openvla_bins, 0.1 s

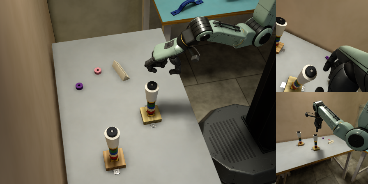R 101 -77 1575, -1 64 77, -99 -10 7, 29, tips 21 23 129, 22 90 130, 7 53 90, -14 48 80. Camera 2228, 1 -64 -77

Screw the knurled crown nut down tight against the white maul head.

132 126 127 128 125 124 65 128 128 128 128 128 128 128 128 128 128 128 128
